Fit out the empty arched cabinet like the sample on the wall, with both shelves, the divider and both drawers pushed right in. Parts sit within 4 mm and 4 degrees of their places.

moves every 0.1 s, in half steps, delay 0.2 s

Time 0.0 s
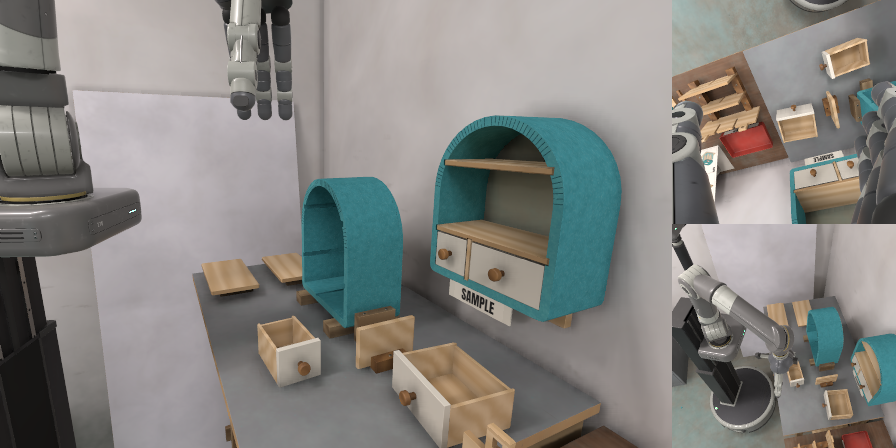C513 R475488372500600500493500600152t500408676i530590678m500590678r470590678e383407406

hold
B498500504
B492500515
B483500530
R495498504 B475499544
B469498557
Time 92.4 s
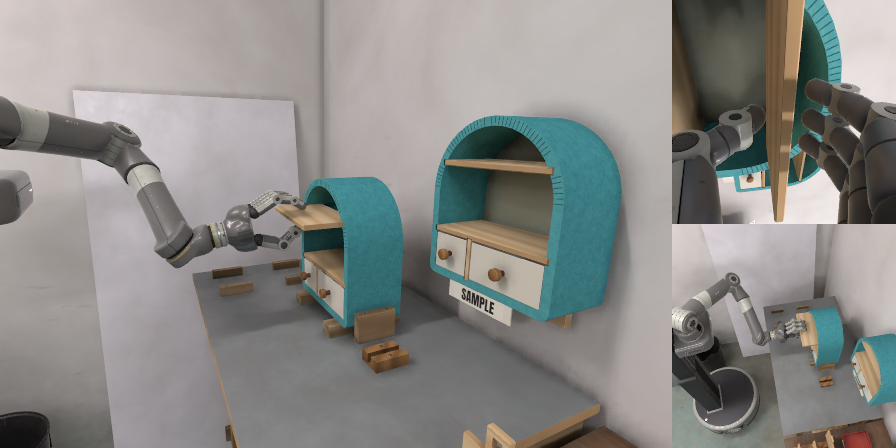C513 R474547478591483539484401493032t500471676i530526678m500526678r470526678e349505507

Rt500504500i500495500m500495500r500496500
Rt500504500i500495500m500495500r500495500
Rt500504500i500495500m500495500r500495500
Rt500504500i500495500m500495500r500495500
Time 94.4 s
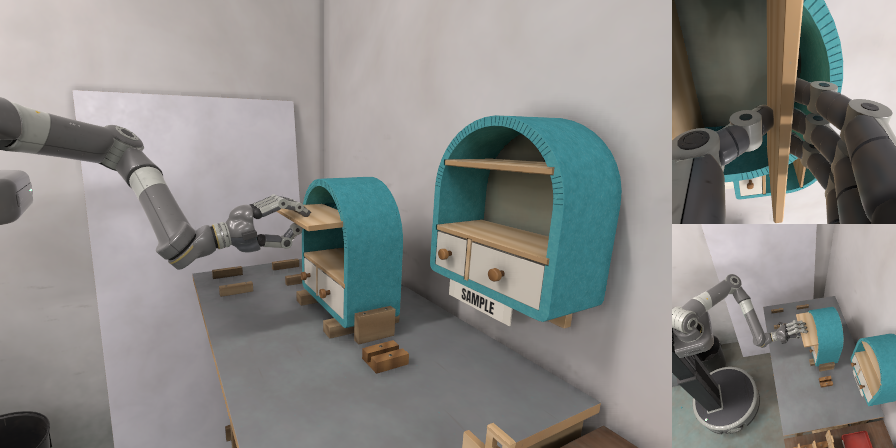C513 R477547478589483543485401492006t500480675i530509678m500509678r470509677e353508505

R544500521
R547500521
R545500522
R538500520
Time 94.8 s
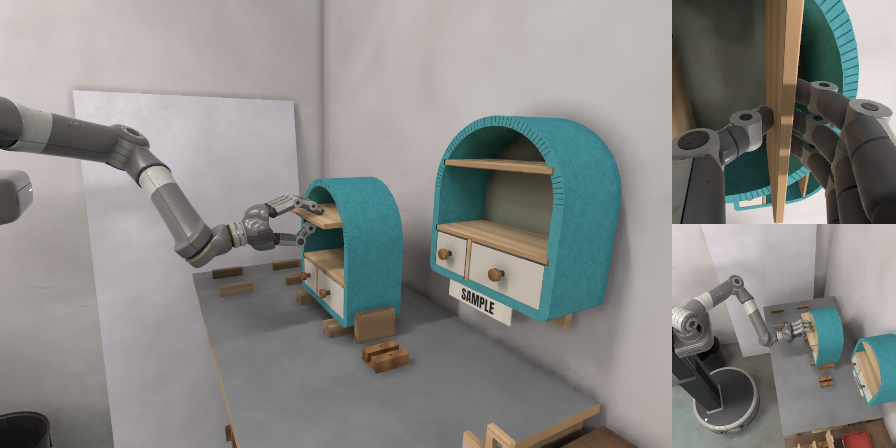C513 R486547482589483543485401492006t500480675i530509678m500509678r470509677e359507503

R529500515
R521500509
R514500507
hold
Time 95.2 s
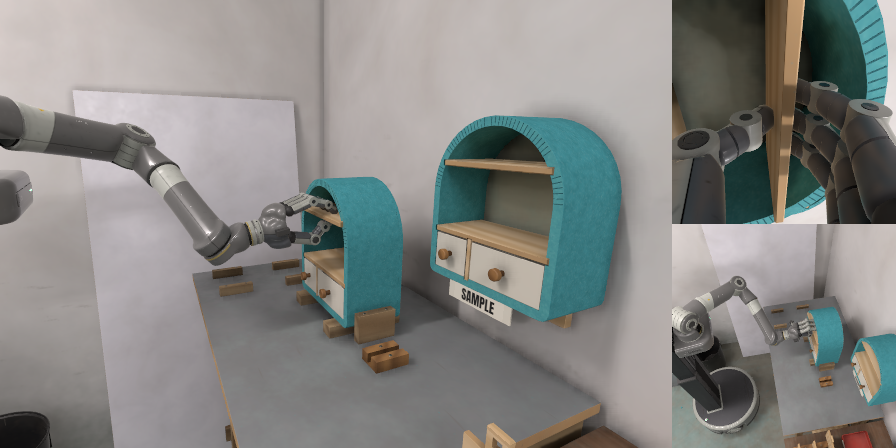C513 R493547486589483543485401492006t500480675i530509678m500509678r470509677e363506502

R501500502
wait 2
Rt500512496i500493498m500493498r500494498
Rt500501500i500499500m500499500r500499500
Rt500498500i500501500m500501500r500501500
Rt500497499i500503499m500503499r500503499
Rt500497499i500504499m500504499r500504499
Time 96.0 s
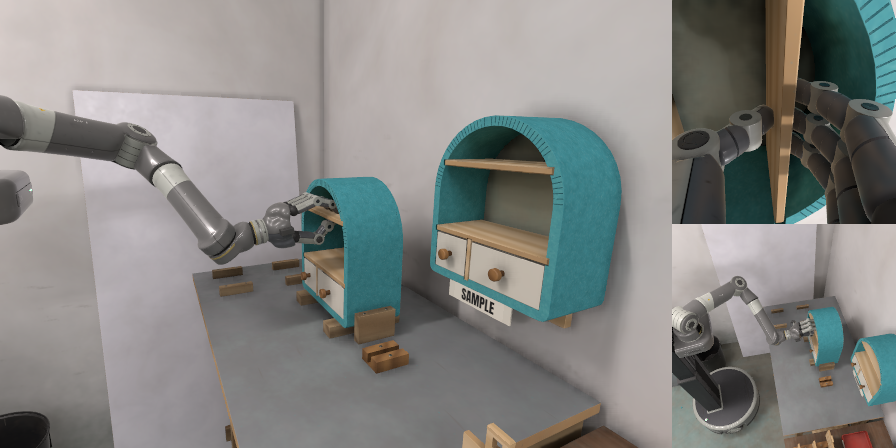C513 R495547487589483543485401492008t500479675i530510678m500510678r470510678e363506502

Rt500492500i500511500m500511500r500512500
Rt500486501i500518501m500518501r500518501
Rt500490501m500516500
Rt500496501i500510500m500510500
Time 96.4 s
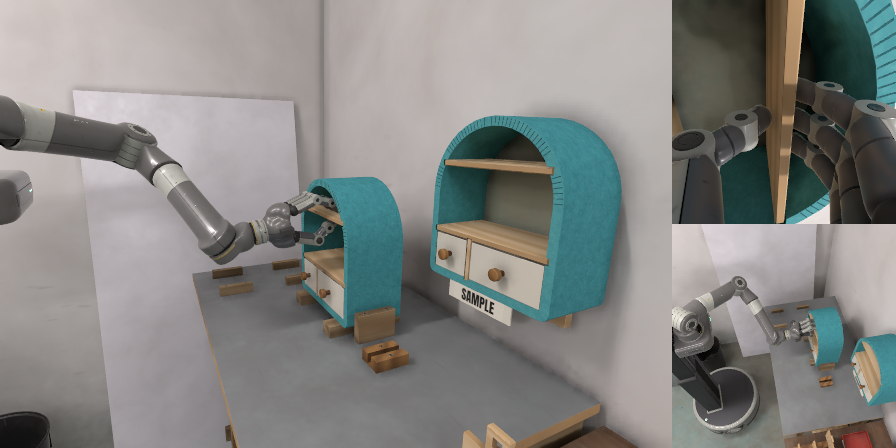C513 R495547487589483543485401493021t500473675i530517678m500517678r470518677e363506502

hold
R495500497
R485500492
R467500483
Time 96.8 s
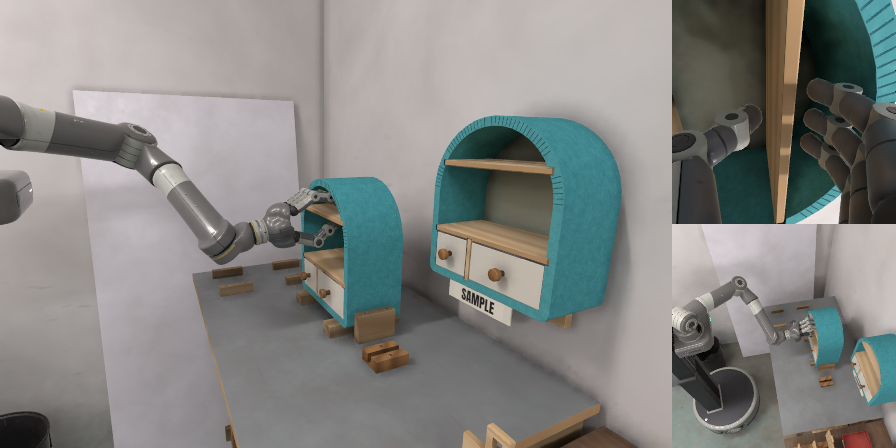C513 R495547487589483543485401493040t500467676i530530678m500530678r470530678e363506502

R445498473
R432498466
R426500466500500500500
R428500464
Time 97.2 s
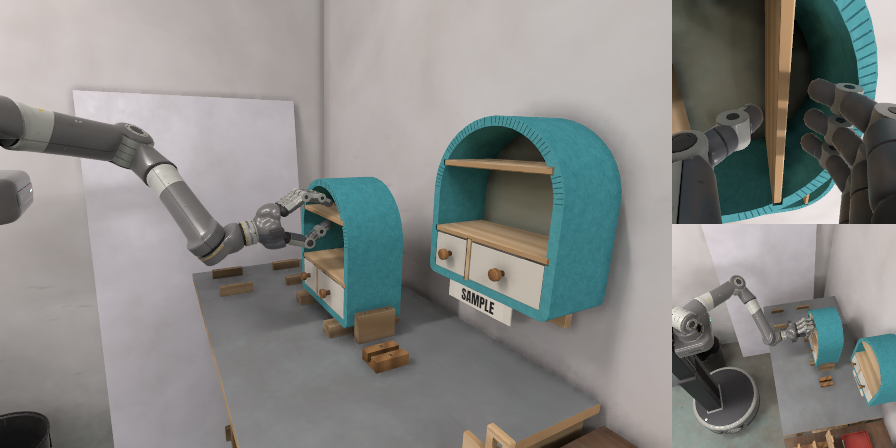C513 R483547481589483543485401493040t500467676i530531678m500530678r470530678e357506504

R431500464
R441500471
R459500480
R480500488
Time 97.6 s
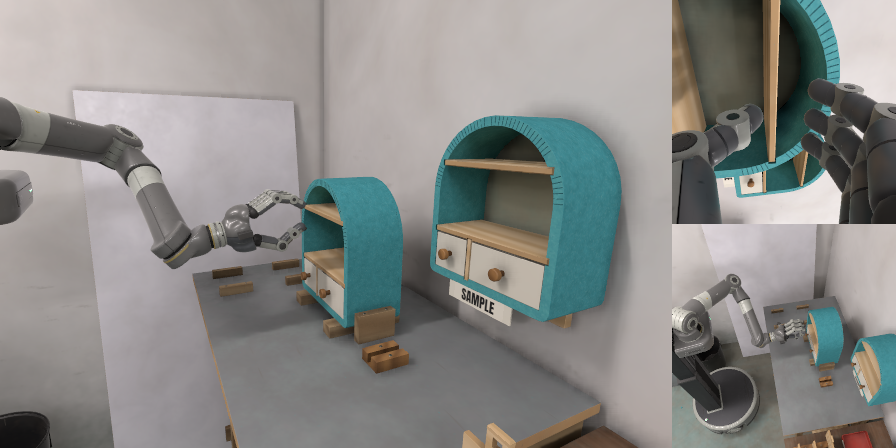C513 R468547474589484543486401493040t500467676i530531678m500530678r470530678e348508506

R493500495
hold
hold
hold
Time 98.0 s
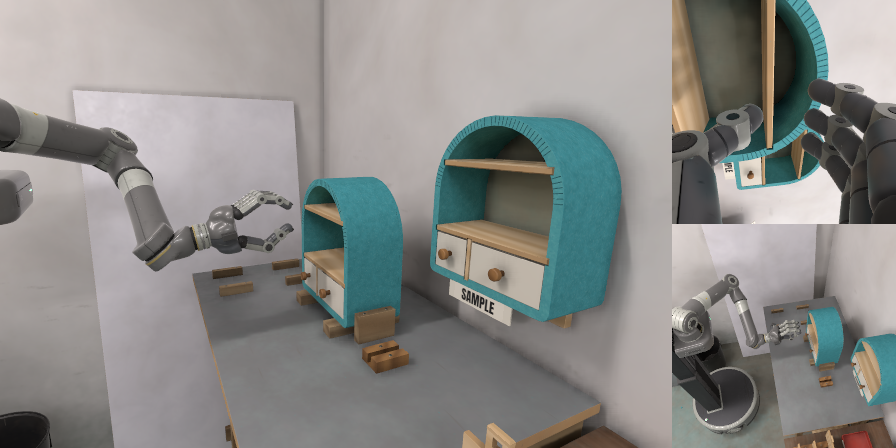C513 R466546473589483543485401493040t500467676i530531678m500530678r470530678e346509507

hold
hold
hold
hold
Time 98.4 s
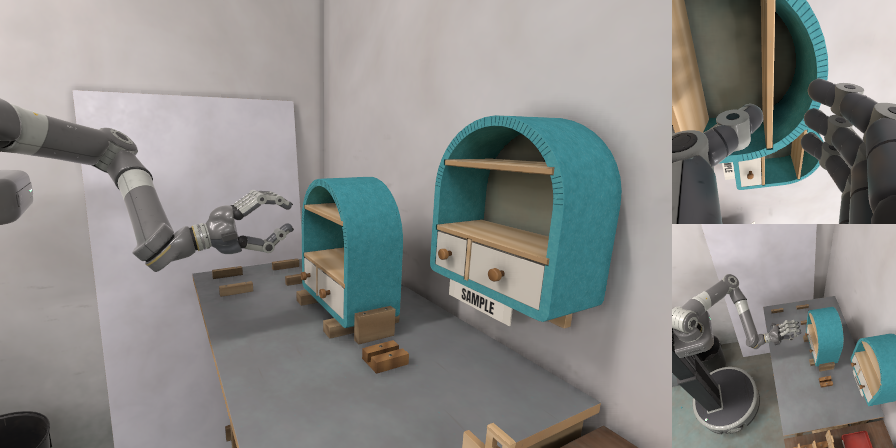C513 R466547473589483543485401493040t500467676i530531678m500530678r470530678e346509507

hold
hold
hold
hold
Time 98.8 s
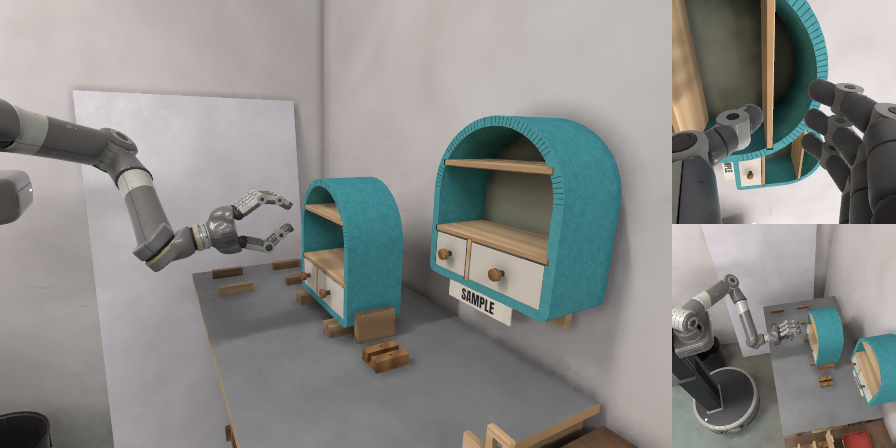C513 R466547473589483543485401493040t500467676i530531678m500530678r470530678e346509507

done
